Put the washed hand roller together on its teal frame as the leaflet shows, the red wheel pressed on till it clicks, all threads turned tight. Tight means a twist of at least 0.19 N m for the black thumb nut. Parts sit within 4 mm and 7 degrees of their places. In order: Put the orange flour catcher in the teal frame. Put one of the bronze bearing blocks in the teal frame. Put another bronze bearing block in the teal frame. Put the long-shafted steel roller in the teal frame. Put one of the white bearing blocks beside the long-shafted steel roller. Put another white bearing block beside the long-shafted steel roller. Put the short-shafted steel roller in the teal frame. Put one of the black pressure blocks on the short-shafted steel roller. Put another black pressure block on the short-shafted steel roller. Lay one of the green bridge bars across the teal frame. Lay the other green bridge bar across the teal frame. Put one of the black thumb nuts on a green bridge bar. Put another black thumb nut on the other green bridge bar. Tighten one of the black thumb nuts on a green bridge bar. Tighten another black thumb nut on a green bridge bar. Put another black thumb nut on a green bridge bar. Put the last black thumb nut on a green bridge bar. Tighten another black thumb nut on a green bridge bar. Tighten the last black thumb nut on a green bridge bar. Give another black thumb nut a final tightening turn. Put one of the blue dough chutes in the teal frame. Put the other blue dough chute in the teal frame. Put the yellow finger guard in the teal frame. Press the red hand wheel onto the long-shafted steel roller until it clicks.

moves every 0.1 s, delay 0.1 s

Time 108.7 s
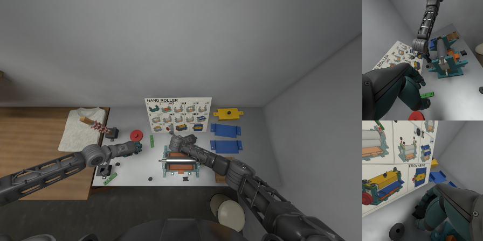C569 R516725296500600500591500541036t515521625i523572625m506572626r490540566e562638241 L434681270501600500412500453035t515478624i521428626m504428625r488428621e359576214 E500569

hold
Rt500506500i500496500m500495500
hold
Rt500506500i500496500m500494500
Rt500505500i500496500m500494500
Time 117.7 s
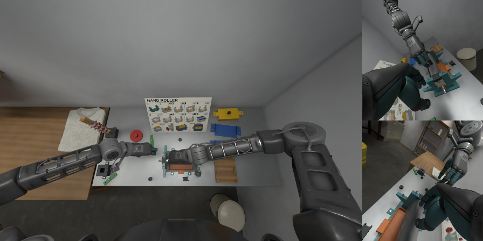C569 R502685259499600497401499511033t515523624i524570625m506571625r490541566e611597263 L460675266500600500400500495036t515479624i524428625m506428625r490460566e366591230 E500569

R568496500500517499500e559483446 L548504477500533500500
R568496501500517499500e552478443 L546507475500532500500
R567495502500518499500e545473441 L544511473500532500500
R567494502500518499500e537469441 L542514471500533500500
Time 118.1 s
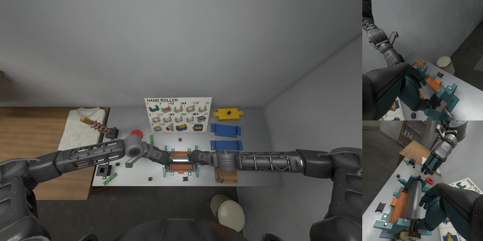C569 R530683259499600498407500536033t515523624i524570625m506571625r490541566e633588239 L480677256500600500409501541036t515479624i524428625m506428625r490460566e380603246 E500569

R567493504500515499500e529465445 L540517471500533500500
R567492505500511500500 L537521470500532500500
R559492506500506500500 L532522473500529500500
R548493506 L525522477500525500500
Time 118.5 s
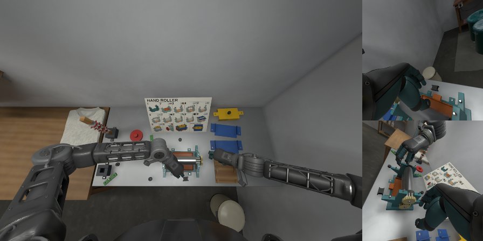C569 R554680260499600498415500552033t515523624i524570625m506571625r490541566e642577221 L494684245501600500434501575036t515479624i524428625m506428625r490460566e395612255 E500569

R538494507 L519522481500523501500
R529497506 L518528481500525501500
R521500504501500500500 L519536479500528500500
R511501502 L515541483500525500500
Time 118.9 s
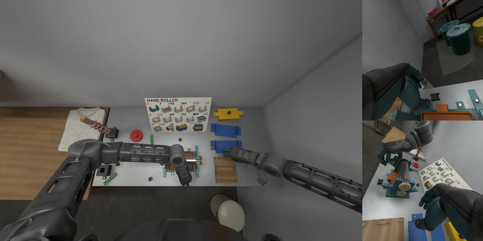C569 R571678263499600498416500554033t515523624i524570625m506571625r490541566e644570209 L504694236500600499465500594036t515479624i524428625m506428625r490460566e414619260 E500569

R504501501 L509542488500519500500
L504534494500511500500
L502523498
L500512500
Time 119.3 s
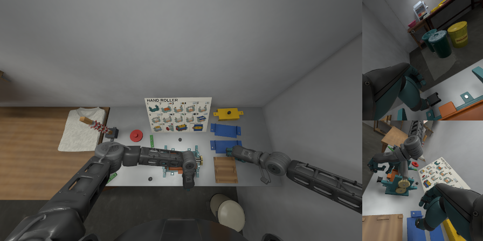C569 R574678263499600499416500554033t515523624i524570625m506571625r490541566e644570207 L508710230500600499493501600036t515479624i524428625m506428625r490460566e430626258 E500569

hold
hold
L500510502
L499520503e508504496
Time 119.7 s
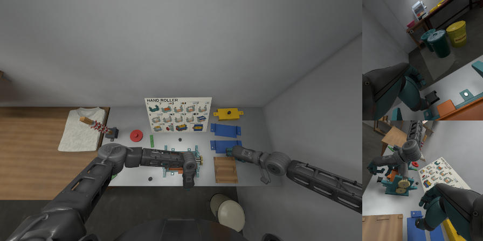C569 R574678263499600499416500554033t515523624i524570625m506571625r490541566e644570207 L508714230500600499494501600036t515479624i524428625m506428625r490460566e431627257 E500569

L499522502e508504496
L499517502
L499515501
L499513499
